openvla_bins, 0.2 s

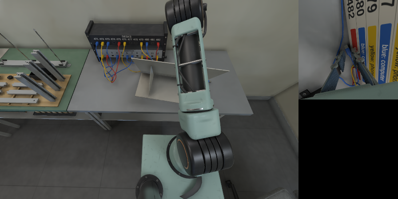R 193 -180 804, -7 75 66, -6 66 -75, 23. Base. Camera 1406, 0 -49 -87

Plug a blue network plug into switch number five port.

128 127 131 131 130 127 43 128 128 128
